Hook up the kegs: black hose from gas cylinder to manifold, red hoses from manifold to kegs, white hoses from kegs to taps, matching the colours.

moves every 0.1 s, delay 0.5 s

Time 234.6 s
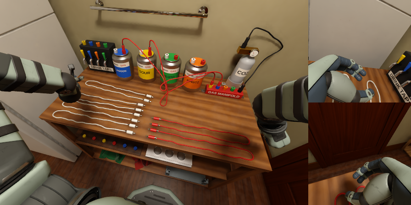C550 R604608305531581550546533418026t512520604i520558605m506559605r492534555e549510263 L406600373515540590598485490027t513480604i520441605m505441606r492466555e415522291 E514550

R472503496494509510500
R478503497495508508500
R485503498496506506500
R492501498
R498500499 L500499499
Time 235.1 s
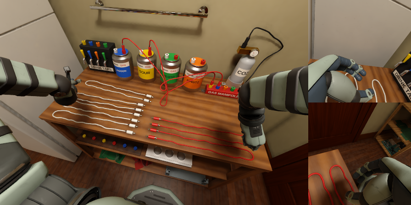C550 R585610303520593531521527406026t512520604i520558605m506559605r492534555e552510264 L405601370515542589598483491027t513480604i520441605m505441606r492466555e413521289 E514550

hold
hold
hold
hold
L502498499
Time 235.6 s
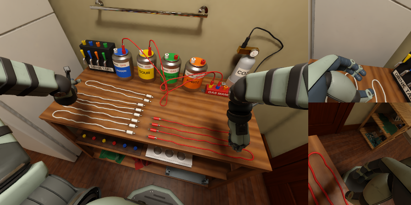C550 R574612302512597521506521402026t512520604i520558605m506559605r492534555e557512266 L405601370515542589598483491027t513480604i520441605m505441606r492466555e413521289 E514550

R502500498
L502498499
hold
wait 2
B501503500
B503511500
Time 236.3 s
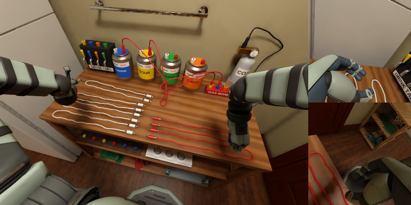C550 R574612302512597522506521402026t512520604i520558605m506559605r492534555e557512266 L405601370515542590598483491027t513480604i520441605m505441606r492466555e413521289 E514550

B506523500
B508536501
B511547501
B513554501
B515559501
B515560502
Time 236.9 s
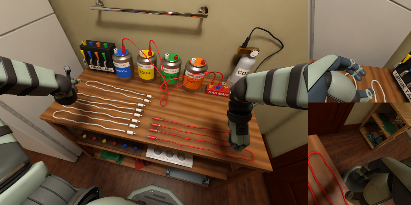C550 R574612302511597522506521402026t512520604i520558605m506559605r492534555e556512266 L405600371515542590598483491027t513480604i520441605m505441606r492466555e412521289 E514550

R501500499 B514558502
B513553501
B511544501
B509534501
B505522500
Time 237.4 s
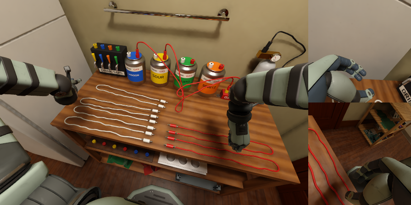C550 R574612302512597522506521402026t512520604i520558605m506559605r492534555e557512266 L405601371515542589598483491027t513480604i520441605m505441606r492466555e413521289 E514550

B502510500
hold
hold
hold
hold
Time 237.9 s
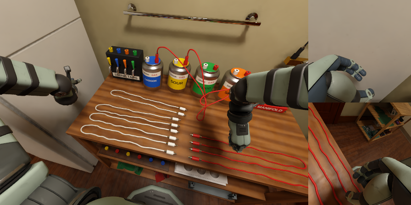C550 R575612301512597521506521402026t512520604i520558605m506559605r492534555e558512265 L406601370516542589598482491027t513480604i520441605m505441606r492466555e415521288 E514550

hold
hold
hold
hold
hold
